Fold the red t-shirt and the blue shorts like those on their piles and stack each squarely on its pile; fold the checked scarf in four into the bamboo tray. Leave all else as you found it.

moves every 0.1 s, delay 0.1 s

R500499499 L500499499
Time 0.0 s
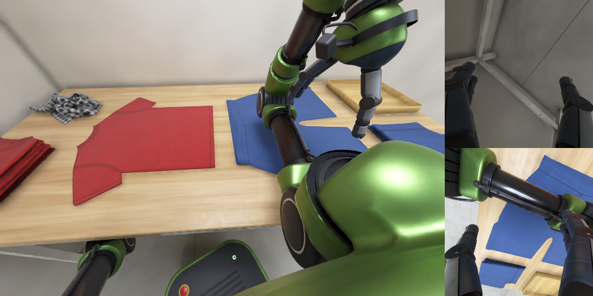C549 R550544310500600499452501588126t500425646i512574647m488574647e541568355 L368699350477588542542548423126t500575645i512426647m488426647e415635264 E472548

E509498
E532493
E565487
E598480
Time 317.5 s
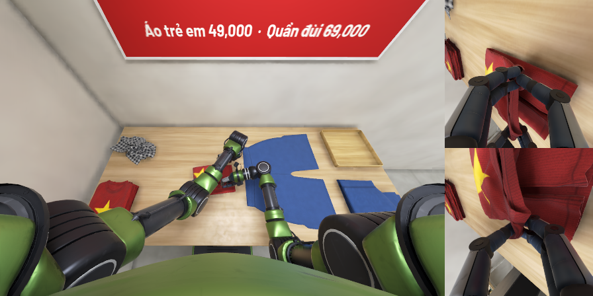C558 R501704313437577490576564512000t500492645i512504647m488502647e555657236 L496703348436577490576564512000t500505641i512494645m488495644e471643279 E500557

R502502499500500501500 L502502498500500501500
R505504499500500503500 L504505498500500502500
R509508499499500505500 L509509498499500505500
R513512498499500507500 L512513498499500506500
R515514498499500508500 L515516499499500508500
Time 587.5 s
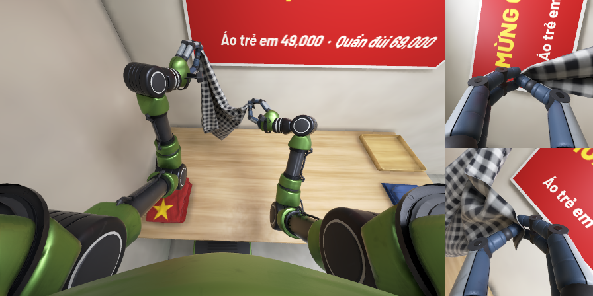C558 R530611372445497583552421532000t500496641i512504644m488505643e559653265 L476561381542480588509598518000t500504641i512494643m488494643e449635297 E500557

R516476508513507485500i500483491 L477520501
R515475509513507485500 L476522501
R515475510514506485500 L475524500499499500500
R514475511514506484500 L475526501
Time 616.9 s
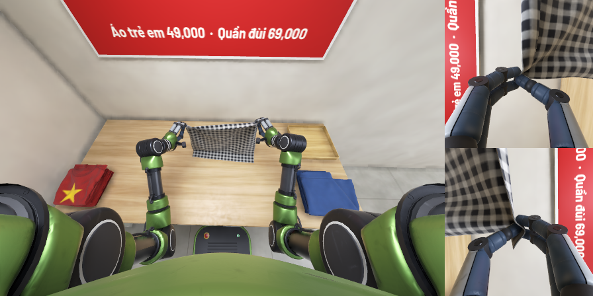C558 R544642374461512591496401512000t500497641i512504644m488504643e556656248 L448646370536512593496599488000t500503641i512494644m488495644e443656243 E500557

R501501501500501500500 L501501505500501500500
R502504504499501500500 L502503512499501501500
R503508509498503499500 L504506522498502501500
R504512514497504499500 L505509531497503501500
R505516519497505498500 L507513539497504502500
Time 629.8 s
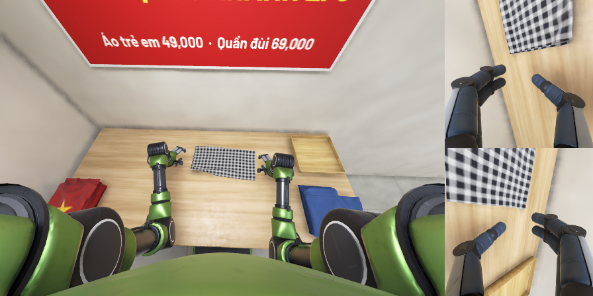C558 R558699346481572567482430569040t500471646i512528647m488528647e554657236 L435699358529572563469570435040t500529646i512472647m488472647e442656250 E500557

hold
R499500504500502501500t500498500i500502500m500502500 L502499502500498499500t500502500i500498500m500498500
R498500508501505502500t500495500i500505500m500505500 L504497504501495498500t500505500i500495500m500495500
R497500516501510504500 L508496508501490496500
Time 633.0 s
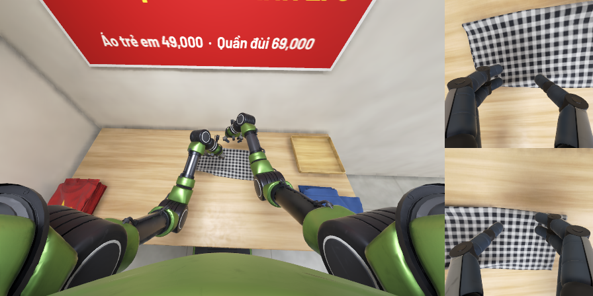C558 R514698384509598517599490508049t500466646i512533647m488533647e545641290 L487696354494598520596511474049t500534646i512467647m488467647e451652265 E500557

R469489496488514508500 L529495477485487494500
R475490496490511507500 L523495481487490496500
R481492497492508505500 L518496485490492497500
R488494497495505503500 L511497491494495498500
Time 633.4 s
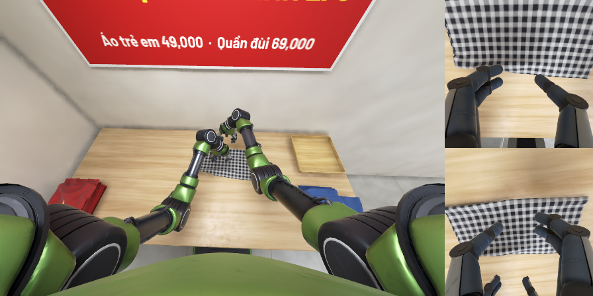C558 R505695383502600503600498493049t500466646i512533647m488533647e541636295 L497695347498600504599502487049t500534646i512467647m488467647e454652266 E500557

hold
hold
hold
hold
R500500499 L500500499
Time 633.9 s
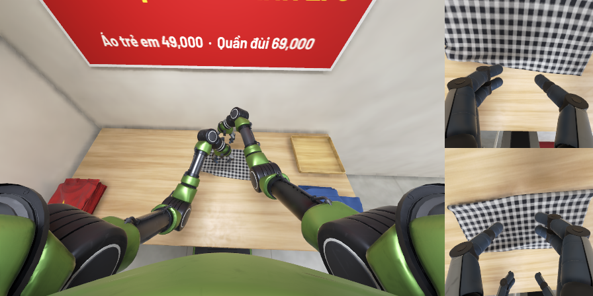C558 R502694383500600500600499490049t500466646i512533647m488533647e540635297 L499694346500600500600500490049t500534646i512467647m488467647e454652266 E500557

R500504499e500503502 L500504499e500504502
R500512499e500511502 L500512499e500512502
R500522499e500519502 L500522499e500520501
R500530499e500524502 L500530499e500525501
R500532499e500526502 L500532499e500527501
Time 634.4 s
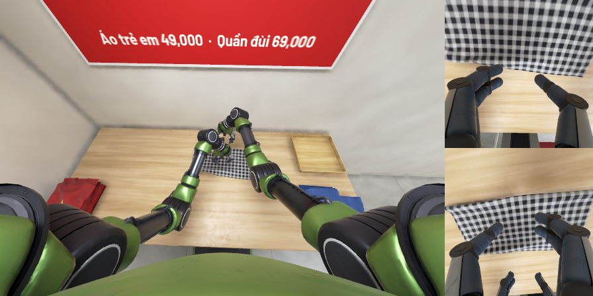C558 R502695383500600500600500490049t500466646i512533647m488533647e540635297 L499695346500600500600500490049t500534646i512467647m488467647e454652267 E500557

R500530499e500526502 L500531499e500528501
R500528499e500527502 L500528498e500528501
R500523499e500527502 L500523498e500528502
R500515499e500522502 L500515499e501522502
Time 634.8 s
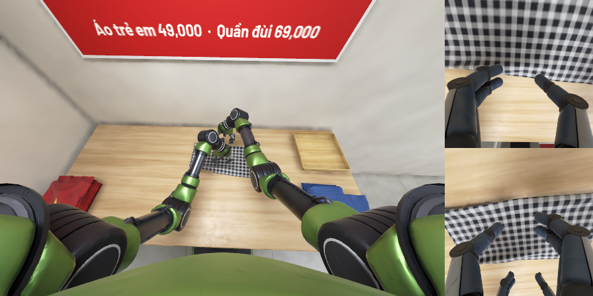C558 R502696383500600500600500490049t500466646i512533647m488533647e540635297 L499696346500600500600500490049t500534646i512467647m488467647e454652266 E500557

hold
hold
L500500499
hold
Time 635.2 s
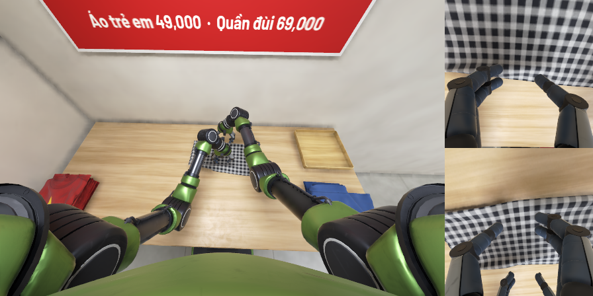C558 R502694383500600500600500490049t500466646i512533647m488533647e540635297 L499694346500600500600500490049t500534646i512467647m488467647e454652266 E500557

hold
R500505499 L500506499
R500511499 L500512499
R500516498 L500517499
R500518498 L499518499
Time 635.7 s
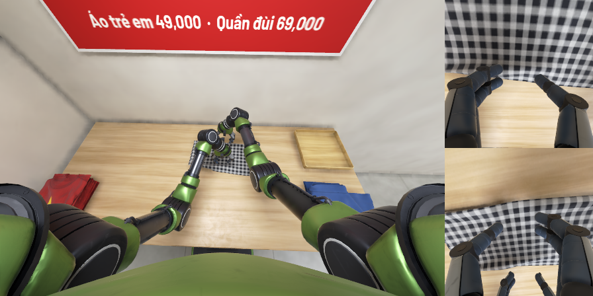C558 R502696383500600500600500490049t500466646i512533647m488533647e540635297 L499695346500600500600500490049t500534646i512467647m488467647e454652266 E500557

R500518498 L499519498
R500518498500500501500 L499519498
R500518498 L500519498
R500518498 L500518499
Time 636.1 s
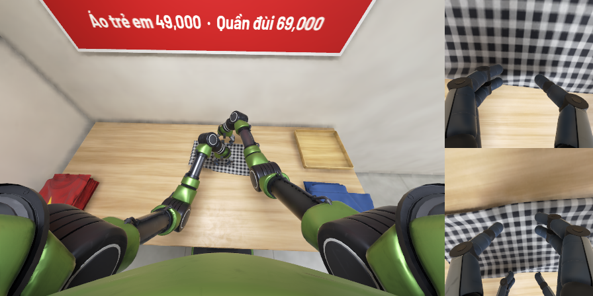C558 R502701382500600500600500490049t500466646i512533647m488533647e540635297 L498702346500600500600500490049t500534646i512467647m488467647e454652266 E500557

R501513498 L500513499
hold
hold
hold
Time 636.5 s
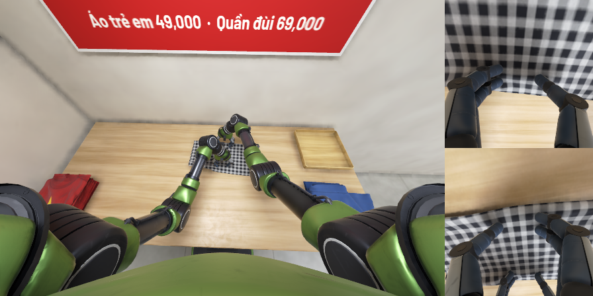C558 R502706382500600500600500490049t500466646i512533647m488533647e540634298 L498706346500600500600500490049t500534646i512467647m488467647e454652265 E500557

hold
hold
R500501499 L500501499
R500502499 L500502499
R500503499 L500503499
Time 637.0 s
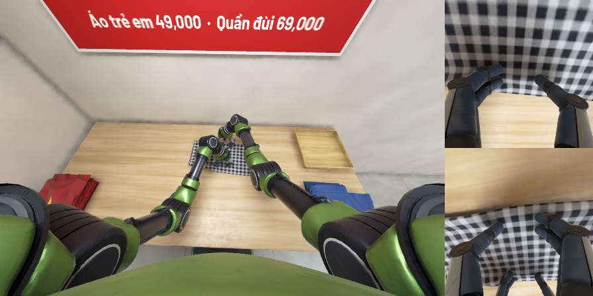C558 R502707382500600500600500490049t500466646i512533647m488533647e540634298 L498707346500600500600500490049t500534646i512467647m488467647e454652265 E500557

R500503499 L500503499
R500503499 L500503499
R500503499 L500504499
R500504499 L500504499
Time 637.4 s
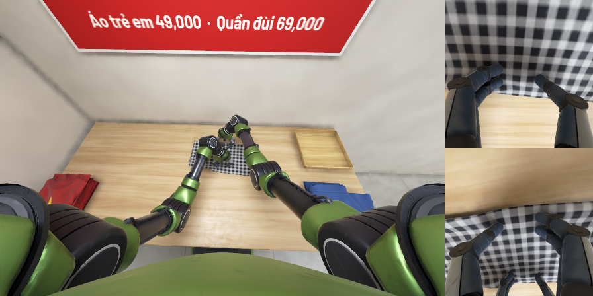C558 R502708382500600500600500490049t500466646i512533647m488533647e540634298 L499708346500600500600500490049t500534646i512467647m488467647e454652265 E500557

R500504499
R500505499 L500503499
Lt500501500
hold
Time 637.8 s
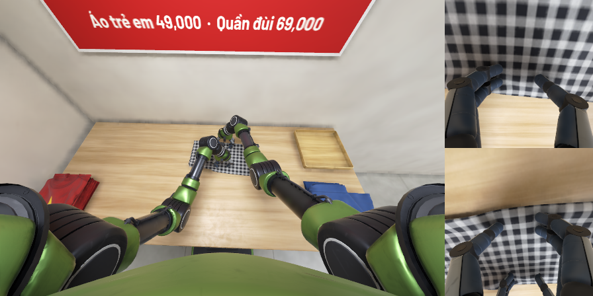C558 R502709383500600500600500490050t500466646i512533647m488533646e540634300 L499708346500600500600500490049t500534645i512467647m488467647e454652266 E500557

hold
R500504499 L500502499
R500503499
Rt500502500i500497500m500497500 L500503499t500498500i500503500m500503500
Rt500510498i500493499m500493499 Lt500490498i500508499m500508499
R500502499t500520494i500485497m500485497 Lt500480495i500516497m500516497
Rt500526491i500480495m500480495 L500502499t500473491i500521494m500521495
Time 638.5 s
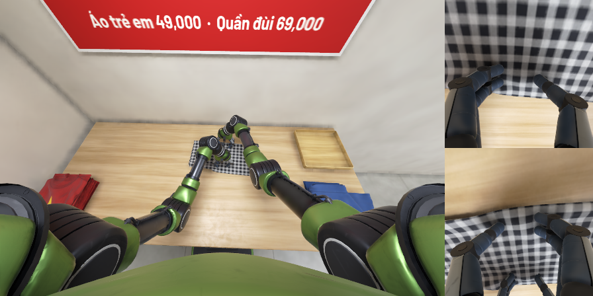C558 R502709383500600500599500490042t500471645i512530646m488530646e540633300 L499708346500600500600500490042t500529645i512470646m488470646e454652266 E500557

Rt500519494m500484497 Lt500481494i500517496
R500501498t500507499i500491499m500492499 L500501499t500492499i500509499m500509499
R500500498t500498504i500499502m500499502 Lt500502504i500501502m500502502
R500501498t500495504 L500501499t500505504i500499502m500499502
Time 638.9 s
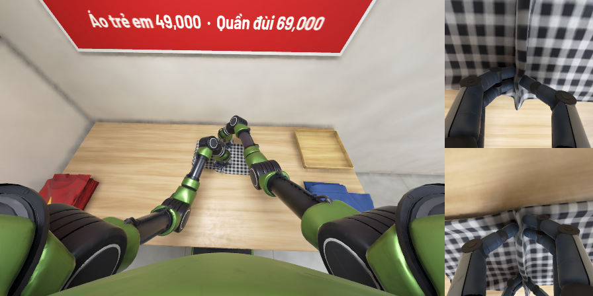C558 R502709382500600500600500490006t500491639i512514643m488514643e540634299 L499708346500600500600500490004t500509639i512487643m488487643e454652265 E500557

R500503498t500495503i500502502m500502502 L500503499t500505503i500498502m500498502
R500503499t500497502i500502502m500502502 L500504499t500503503
Rt500497502i500503502m500503502 Lt500503502i500498502m500497502
Rt500497502 Lt500503502i500497502
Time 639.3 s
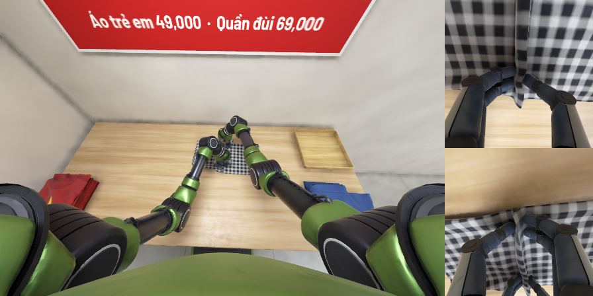C558 R502709383500600500600500490011t500486643i512514644m488514644e540633300 L499709346500600500600500490009t500513643i512487644m488487644e454652266 E500557

Ri500503502m500503502 L499503499
Rt500495502i500505502m500505502 Lt500505502i500495502m500495502
R501503498t500491502i500508502m500508502 Lt500509502i500491502m500491502
Rt500489502i500510502m500510502 Lt500512501i500488502m500489502
Rt500489501i500510502m500510502 Lt500512501i500488502m500488502
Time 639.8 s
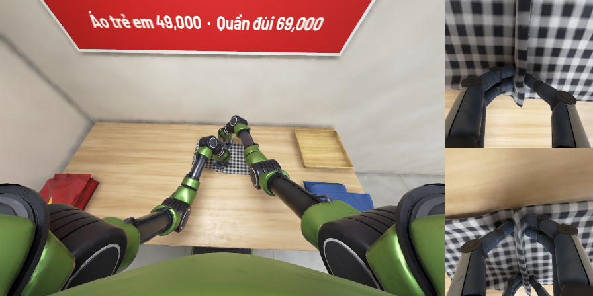C558 R502709383499600500600501490018t500482645i512517645m488517645e540633300 L499708347500600500600500490015t500517644i512485645m488484645e454652266 E500557

Rt500491501i500510502m500510502 L499503498t500511501i500489502m500489502
Rt500492501i500509502m500509502 Lt500508501i500489502m500490502
R501503498i500509502m500509502 Lt500506501i500490502m500490502
Rt500498500i500504501m500504501 L499503499t500499501i500497502m500497502
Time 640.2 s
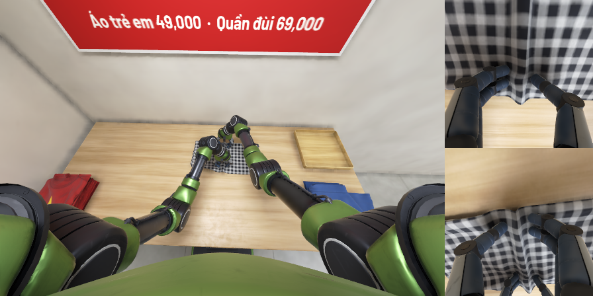C558 R502709383500600500600500490033t500473645i512523646m488523646e540633300 L499708346500600500600500490035t500528645i512476646m488476645e454652266 E500557

Rt500510497i500494499m500494499 Lt500489497i500508499m500506499
Rt500522493i500485496m500485496 Lt500476492i500518495m500517496
Rt500531487i500477492m500477492 L500503499t500468485i500526490m500525491
Rt500526488i500478492m500478492 Lt500475488i500522492m500522492
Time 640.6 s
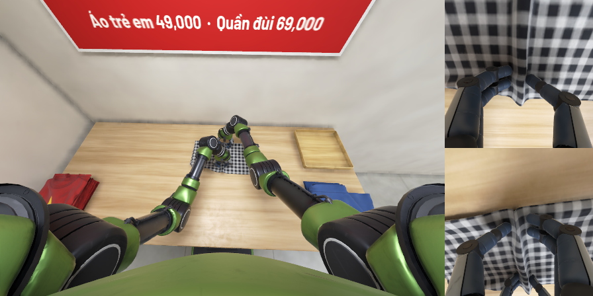C558 R502709383500600500600500490015t500485642i512516644m488516644e540633300 L498708346499600500600501490012t500514641i512485644m488484644e454652266 E500557

Rt500515493i500485495m500485495 Lt500488495i500513496m500513496
R500500498t500506500i500492499m500492499 L500500498t500497501i500507499m500506500
R500501498t500500502i500497500m500497500 L500502498t500501503i500503500m500501501
R500502499t500497503i500499501m500500501 Lt500504504i500501501m500499502
